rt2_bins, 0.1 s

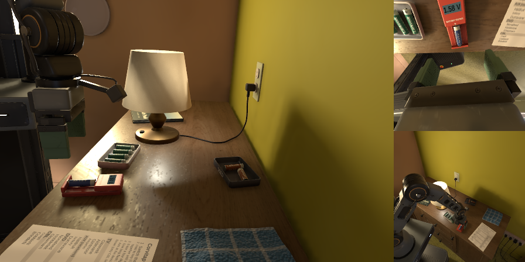R 356 287 109, 1 1 -100, 98 -18 0, 94. Camera 851 362 299, -88 33 -34, 33 94 5

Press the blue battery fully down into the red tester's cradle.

0 128 127 129 128 128 128 0
